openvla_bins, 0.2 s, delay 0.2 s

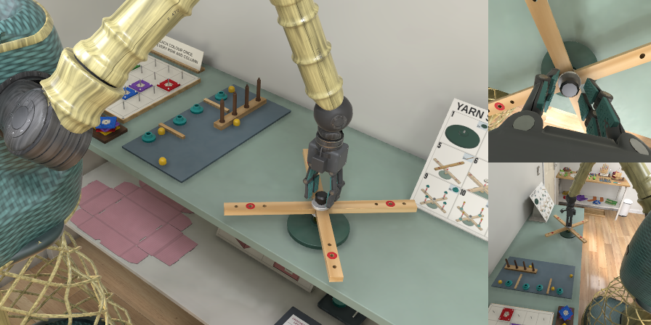R 191 73 1559, -3 80 60, 82 36 -44, 47. Base. Camera 1109, 2 -80 -60

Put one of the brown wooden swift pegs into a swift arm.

116 98 131 129 111 115 106 128 128 128
